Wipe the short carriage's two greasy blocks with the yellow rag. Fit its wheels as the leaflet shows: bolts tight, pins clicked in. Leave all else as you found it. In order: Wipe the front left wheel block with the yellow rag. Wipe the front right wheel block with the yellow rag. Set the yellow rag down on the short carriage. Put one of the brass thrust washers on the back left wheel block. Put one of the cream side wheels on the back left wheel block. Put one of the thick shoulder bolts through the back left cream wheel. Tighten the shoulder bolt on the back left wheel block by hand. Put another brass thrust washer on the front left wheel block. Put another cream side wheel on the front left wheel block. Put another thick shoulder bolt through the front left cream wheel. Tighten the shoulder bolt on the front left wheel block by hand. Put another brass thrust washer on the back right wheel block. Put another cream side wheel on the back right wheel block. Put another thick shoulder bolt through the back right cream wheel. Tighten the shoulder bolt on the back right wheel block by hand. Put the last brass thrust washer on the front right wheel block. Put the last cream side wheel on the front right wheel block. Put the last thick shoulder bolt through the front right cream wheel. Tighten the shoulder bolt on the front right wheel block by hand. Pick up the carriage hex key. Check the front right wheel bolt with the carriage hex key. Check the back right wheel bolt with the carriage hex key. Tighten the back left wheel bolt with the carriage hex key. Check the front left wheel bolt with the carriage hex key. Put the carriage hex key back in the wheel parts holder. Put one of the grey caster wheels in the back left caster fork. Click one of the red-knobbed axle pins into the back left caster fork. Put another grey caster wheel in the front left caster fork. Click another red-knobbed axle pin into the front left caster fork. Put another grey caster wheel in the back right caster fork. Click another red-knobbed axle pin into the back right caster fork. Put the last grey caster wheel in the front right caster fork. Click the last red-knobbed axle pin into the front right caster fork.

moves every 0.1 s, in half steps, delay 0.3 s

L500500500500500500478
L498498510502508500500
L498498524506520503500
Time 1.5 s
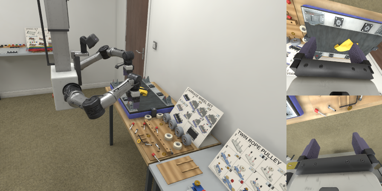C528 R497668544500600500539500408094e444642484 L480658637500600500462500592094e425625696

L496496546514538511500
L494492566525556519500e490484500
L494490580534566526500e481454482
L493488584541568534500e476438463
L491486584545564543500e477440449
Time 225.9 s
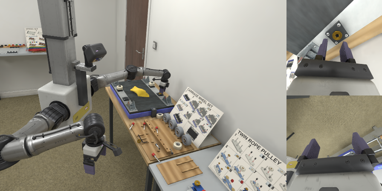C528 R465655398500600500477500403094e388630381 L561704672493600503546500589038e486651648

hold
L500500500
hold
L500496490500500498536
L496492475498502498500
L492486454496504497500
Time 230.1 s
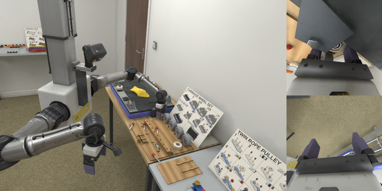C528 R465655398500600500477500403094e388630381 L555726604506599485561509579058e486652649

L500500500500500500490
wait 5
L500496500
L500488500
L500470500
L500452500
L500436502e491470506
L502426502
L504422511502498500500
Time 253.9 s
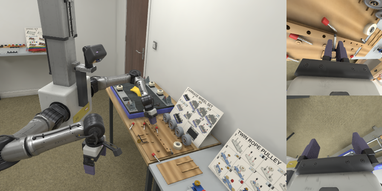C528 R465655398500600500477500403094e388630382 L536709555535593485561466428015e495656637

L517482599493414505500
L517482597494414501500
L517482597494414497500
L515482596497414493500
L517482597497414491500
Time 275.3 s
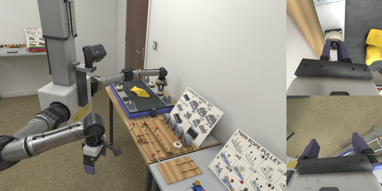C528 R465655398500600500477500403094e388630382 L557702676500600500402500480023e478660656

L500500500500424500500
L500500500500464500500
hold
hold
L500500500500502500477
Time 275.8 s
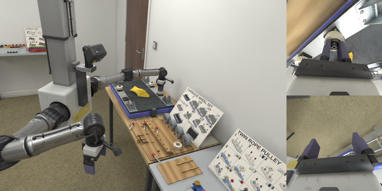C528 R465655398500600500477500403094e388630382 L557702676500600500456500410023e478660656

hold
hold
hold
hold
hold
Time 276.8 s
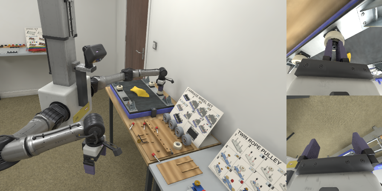C528 R465655398500600500477500403094e388630382 L557702676500600500459500409015e478660656

L500500500500618500500
L500500500500620500500
L500500500500620500500e498494502
L500500500500620500500
L500500500500620500500
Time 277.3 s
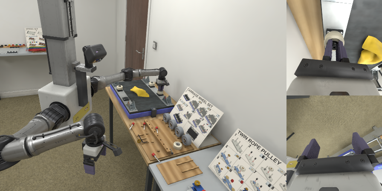C528 R465655398500600500477500403094e388630382 L557702677500600500404500472015e478660656

L500500500500620500500
L500500500500620500500
L500500500500618500500
L500500500500620500500e500492502
L500500500500620500500
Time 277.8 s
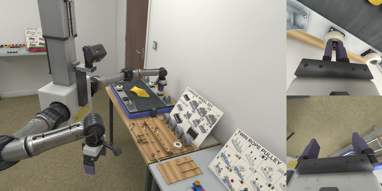C528 R465655398500600500477500403094e388630382 L557702676500600500441500581015e478660656

L498500500500620500500
L500500500500618500500
L500500500500620500500
L500500500500620500500
L500500500500620500500
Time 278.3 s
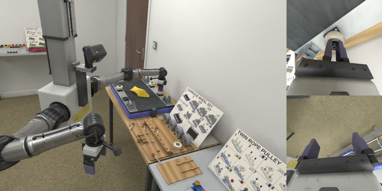C528 R465655398500600500477500403094e388630382 L557702676500600500537500593015e478659657

L500500500500620500500e498492502
L500500500500620500500
L500500500500618500500
L500500500500608500500
L500500500500592500500
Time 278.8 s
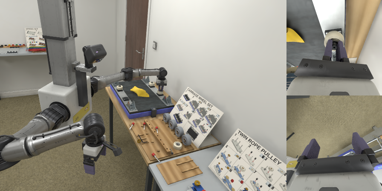C528 R465655398500600500477500403094e388630382 L557702676500600500600500496015e478659656

L500500500500554500500
L500500500500520500500
hold
hold
L500500500500500500510
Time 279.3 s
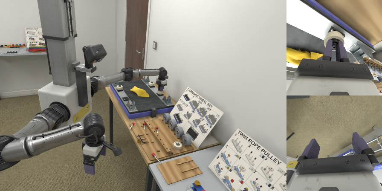C528 R465655398500600500477500403094e388630382 L557702676500600500569500428015e478659656

L500500500500500500508
hold
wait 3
L500500500500494500500
L500500500500464500500
L500500500500428500500
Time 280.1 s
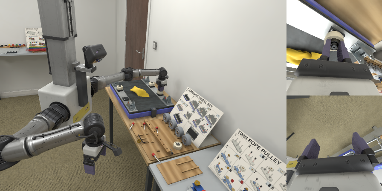C528 R465655398500600500477500403094e388630382 L557703676500600500569500428023e478659656

L500500500500400500500
L500500500500386500500e498496502
L500500500500382500500
L500500500500380500500
L500500500500380500500
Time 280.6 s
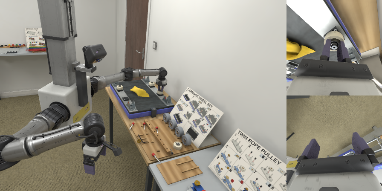C528 R465655398500600500477500403094e388630382 L557702676500600500595500467023e478660656

L500500500500380500500
L500500500500382500500e500494502
L500500500500382500500
L500500500500380500500
L500502500500380500500
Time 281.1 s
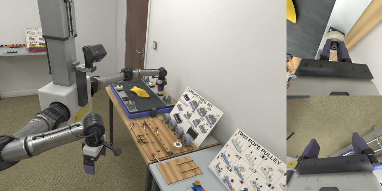C528 R465655398500600500477500403094e388630382 L557702676501600500579500562023e478660657

L500500500500380500500
L500500500498380500500
L500500500500380500500e500496500
L500500500500380500500
L500498500500380500500
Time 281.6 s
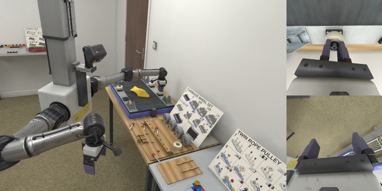C528 R465655398500600500477500403094e388630382 L557703676500600501468500595023e478660656

L500500500500380500500
L500500500500380500500
L500500500500382500500
L500500500500382500500e500496500
L500500498500382500500
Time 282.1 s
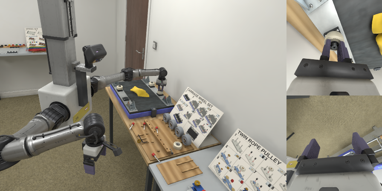C528 R465655398500600500477500403094e388630382 L557702676500600500403500524023e478660656

L500500500500390500500
L500500500500406500500
L500500500500444498500
hold
L500500500500498500500
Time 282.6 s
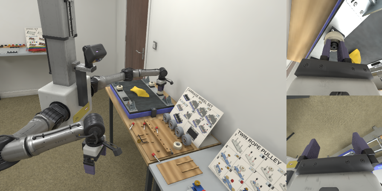C528 R465655398500600500477500403094e388630382 L557703676499600500442500419023e478660656

L500500500
L500500500500500500477
hold
hold
hold
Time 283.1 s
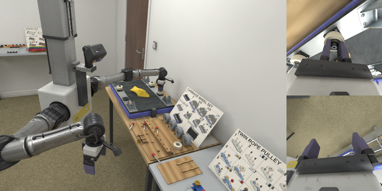C528 R465655398500600500477500403094e388630382 L557702676500600500464500407023e478660656

hold
hold
L500500500500506500500
L500500500500538500500
L500500500500572500500
L500500500500598500500e500492502
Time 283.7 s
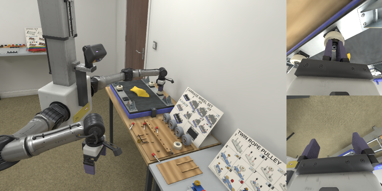C528 R465655398500600500477500403094e388630382 L557703676500600500464500407015e478660656

L500500500500612500500
L500500500500618500500
L500500500500620500500
L500500500500620500500
L500500500500620500500
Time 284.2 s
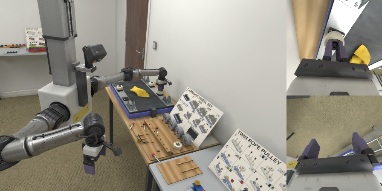C528 R465655398500600500477500403094e388631382 L557703676500600500413500451015e478659656

L500500500500620500500
L500500500500620500500e498492502
L500500500500620500500
L500500500500620500500
L500500500500620500500
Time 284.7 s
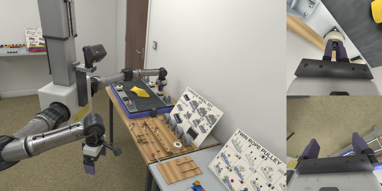C528 R465655398500600500477500403094e388630382 L557703676500600500412500548015e478660656

L500500500500618500500
L500500500500620500500
L500500500500620500500
L500500500500620500500e496494501
L500500500500620500500
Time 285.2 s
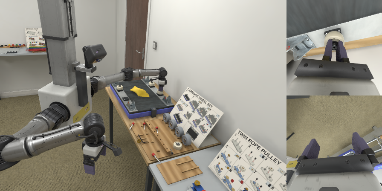C528 R465655398500600500477500403094e388630382 L557703676500600500515500599015e478660656

L500500500500620500500
L500498500500620500500
L500498500500620500500
L500498500500616500500
L500498500500608500500e500494502
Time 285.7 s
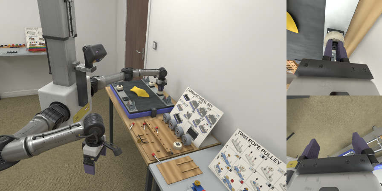C528 R465655398500600500477500403094e388630382 L557703676500600500592500540015e478659656

L500498500500592500500
L500498500500556500500
L500498500500520500500
hold
hold
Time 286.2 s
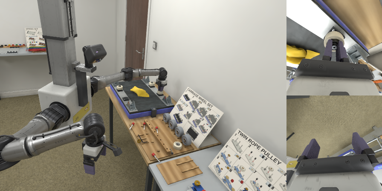C528 R465655398500600500477500403094e388630382 L557703676500600500575500434015e478659656

hold
hold
L500496500
hold
hold
L500496500500500500510
L500496500500500500508
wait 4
L500502500500480500500
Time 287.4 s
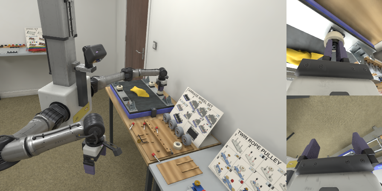C528 R465655398500600500477500403094e388630382 L557703676500600500569500428015e478659656

L500500500500446500500
L500500500500414500500
L500500500500392500500
L500500500500384500500e500498500
L500500500500380500500
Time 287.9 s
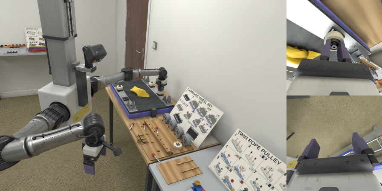C528 R465655398500600500477500403094e388630382 L557702676500600500581500442023e478659656

L500500500500380500500
L500500500498380500500
L500500500500382500500e502498500
L500500500500380500500
L500500500500380500500
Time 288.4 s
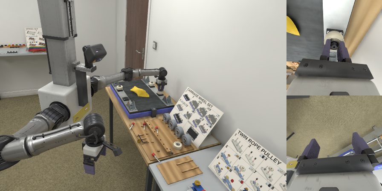C528 R465655398500600500477500403094e388630382 L557702677500600500590500543023e478659656

L500500500500380500500
L500500500500380500500e502496500
L500500500500382500500
L500500500500380500500
L500500498500380500500
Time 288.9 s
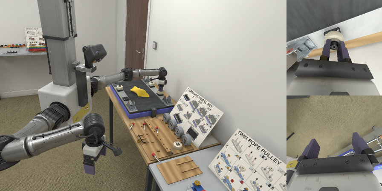C528 R465655398500600500477500403094e388630382 L557702677500600500501500600023e478660656

L500500500500380500500
L500500500500382500500e500496500
L500500500500380500500
L500500500500380498500
L500500500500380498500
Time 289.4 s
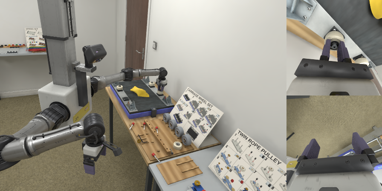C528 R465655398500600500477500403094e388630382 L557702676500600500411499545023e478660656

L500500500500380500500
L500500500500386500500e500496500
L500500500500396500500
L500498500500424500500
L500500500500466500500
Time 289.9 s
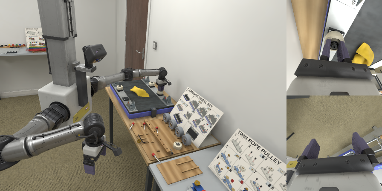C528 R465655398500600500477500403094e388630382 L557702676500600500420500439023e478660656

L500500500500492500500
hold
hold
hold
hold
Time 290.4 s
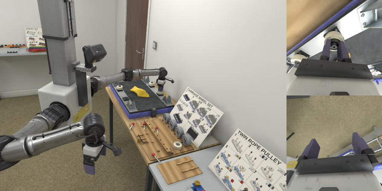C528 R465655398500600500477500403094e388630382 L557702676500600500464500407023e478660656

L500502500
hold
hold
hold
L500500500500500500477
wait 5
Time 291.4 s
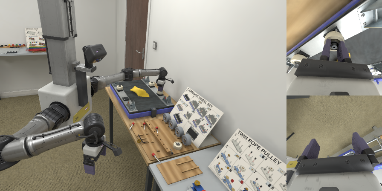C528 R465655398500600500477500403094e388630382 L557702676500600500464500407023e478660656

L500500500500520500500
L500500500500556500500
L500500500500586500500
L500500500500606500500
L500500500500616500500
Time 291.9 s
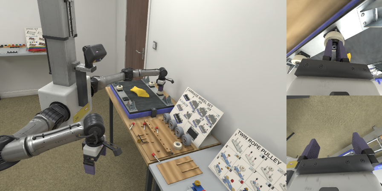C528 R465655398500600500477500403094e388630382 L557702676500600500462500407015e478660656

L500500500500620500500e500496502
L500500500500620500500
L500500500500618500500
L500500500500620500500
L500500500500620500500e500496502
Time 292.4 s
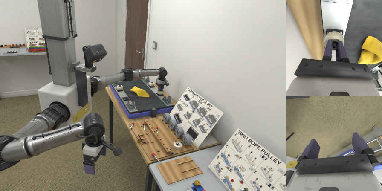C528 R465655398500600500477500403094e388630382 L557702676500600500401500483015e478660656

L500500500500620500500
L500500500500620500500
L500500500500618500500
L500500500500620500500
L500500500500620500500e504494501
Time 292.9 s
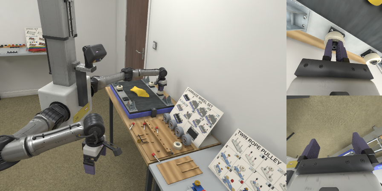C528 R465655398500600500477500403094e388630382 L557703676500600500433500574015e477660657

L500500500500620500500
L500500500500620500500
L500500500500618500500
L500498498500620500500
L500498498500620500500
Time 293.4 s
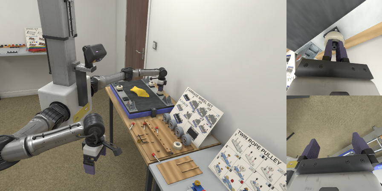C528 R465655398500600500477500403094e388630382 L557703676501600500547500588015e477659657

L500498498500620500500e502494500
L500498498500620500500
L500498500500614500500
L500500502500604500500
L502500500500576500500
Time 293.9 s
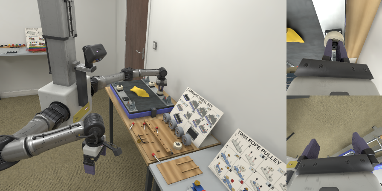C528 R465655398500600500477500403094e388630382 L557703676500600500600500497016e478659656

L500500500500536500500
hold
L500500500500502500500
hold
hold
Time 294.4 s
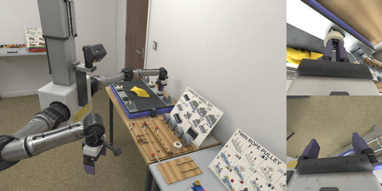C528 R465655398500600500477500403094e388630382 L557703676500600500570500428015e478659656

L500500500500502500512
hold
hold
hold
hold
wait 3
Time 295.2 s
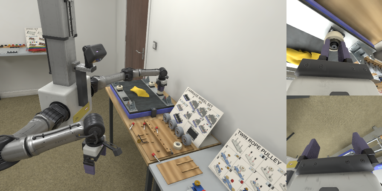C528 R465655398500600500477500403094e388630382 L557703676500600500569500428027e478659656

L500498500
hold
L500492500
L500486500
L500480500
L500480500
L500486500
hold
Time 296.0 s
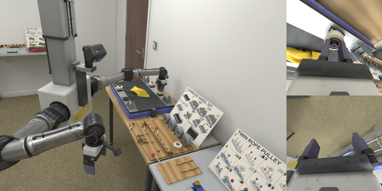C528 R465655398500600500477500403094e388630382 L557701676500600500569500427027e478659656

hold
hold
L495500481502502500508
Re500502500 L487500459504504501500e474496522
L476502431506506503500
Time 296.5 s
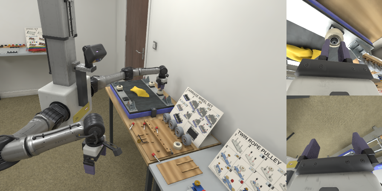C528 R465655398500600500477500403094e388630382 L557698676500600500569500427027e478658656

L466506405506510503500
L462510385508512503500
L459512377507512505500
L459512375507512505500
L459512375507514505500e509498496
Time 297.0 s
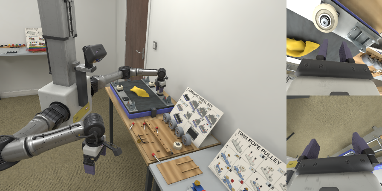C528 R465655398500600500477500403094e388630382 L552698662498600504565504424035e472658661

L459514377507514505500
L459514377507512507500
L459514375509512508500
L462512373509512508500
L460512373507514507500
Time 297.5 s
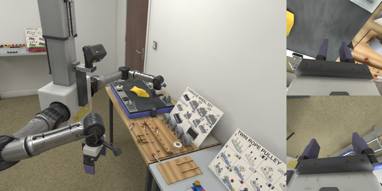C528 R465655398500600500477500403094e388630382 L540702626495599513554514417035e471659662

L459514375507514507500e557502445
L459514377507512507500
L459512377507512507500
L459512375507512507500e564490414
L459512375507512507500e564468404
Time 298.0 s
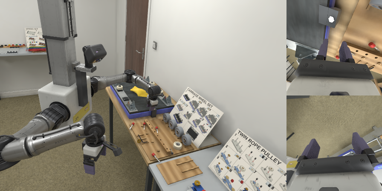C528 R465655398500600500477500403094e388630382 L530705596492597521544523413035e484661650

L461512377507512507500e559474397
Re498500500 L461512377507512507500e553474386
L459512377506512509500e547484376
L459512379506512509500e537492375
L460514383506512509500e527484375
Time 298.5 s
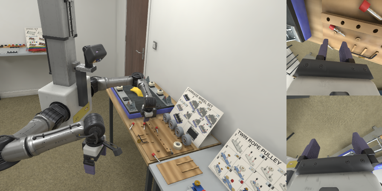C528 R465655398500600500477500403094e388630382 L520709562488595529532532411035e501657626

L465510392507512507500e517490381
Re500502500 L474506418505508505500e508498408
L481508446502504502500
L490504476500502502500
hold
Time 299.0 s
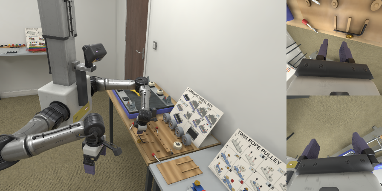C528 R465654398500600500477500403094e388630382 L508712528484591538518541410035e510653593

hold
hold
L500510498493488493500
L501520496486474487500
L503532496478458478500
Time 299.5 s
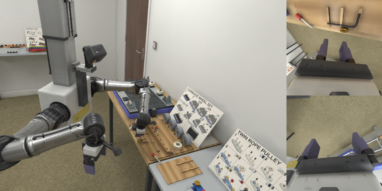C528 R465655398500600500477500403094e388631382 L507713523484591539516541410035e510654585

L503542494471444470500
L503546492468444472500
L503544492474452477500
L501538496484470485500e496518520
L500532498493488493500e499512508
